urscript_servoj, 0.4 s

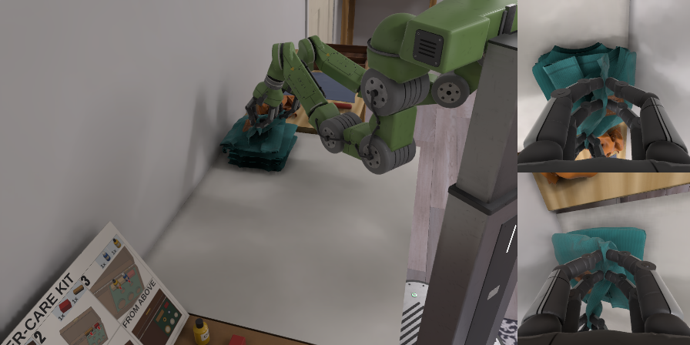R joints -24 35 25 54 154 113 -43, 655 104 120, 26 32 -91, -80 -46 -38, 1, tips 18 -7 146, 18 10 147, -18 8 147, -18 -7 148. L joints -2 0 68 55 33 -132 -104, 604 239 152, 30 24 -92, 79 48 38, 0, tips 19 9 144, 18 -7 143, -18 -7 143, -18 9 144. Torso joints 644. Base. Camera -579 984 916, 70 -43 -57, -56 -83 -5
servoj([-0.4117, 0.6153, 0.4315, 0.9418, 2.6852, 1.9646, -0.7437]) # right
rq_move(253) # right
set_thumb([0.018, -0.007, 0.146]) # right
set_index([0.018, 0.010, 0.147]) # right
set_middle([-0.018, 0.008, 0.147]) # right
set_ring([-0.018, -0.007, 0.148]) # right
servoj([-0.0427, -0.0009, 1.1810, 0.9615, 0.5828, -2.3060, -1.8092]) # left
rq_move(255) # left
set_thumb([0.019, 0.009, 0.144]) # left
set_index([0.018, -0.007, 0.143]) # left
set_middle([-0.018, -0.007, 0.143]) # left
set_ring([-0.018, 0.009, 0.144]) # left
set_torso([0.644])
set_base([0.000, 0.000, 0.0000])

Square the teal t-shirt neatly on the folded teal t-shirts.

servoj([-0.4113, 0.5655, 0.4528, 0.9826, 2.6742, 1.9679, -0.7762]) # right
rq_move(255) # right
set_thumb([0.018, 0.027, 0.123]) # right
set_index([0.018, -0.036, 0.109]) # right
set_middle([-0.018, -0.039, 0.108]) # right
set_ring([-0.018, 0.040, 0.107]) # right
servoj([-0.0607, -0.0876, 1.1975, 1.0252, 0.5602, -2.2807, -1.7705]) # left
set_thumb([0.019, -0.019, 0.126]) # left
set_index([0.018, 0.031, 0.115]) # left
set_middle([-0.018, 0.031, 0.114]) # left
set_ring([-0.018, -0.030, 0.115]) # left
set_base([0.000, 0.000, -0.0004])
